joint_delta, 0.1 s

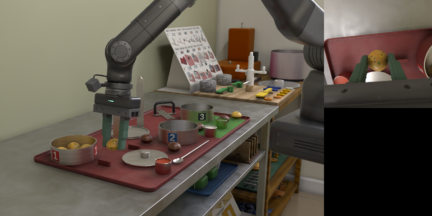R joints -54 55 77 11 41 -53, 425 448 83, -3 17 -98, 99 17 0, 37. Torso joints 482. Base. Camera -274 1073 406, 63 -73 -24, -76 -65 0

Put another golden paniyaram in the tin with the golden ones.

R522522443502549392499 B500500500
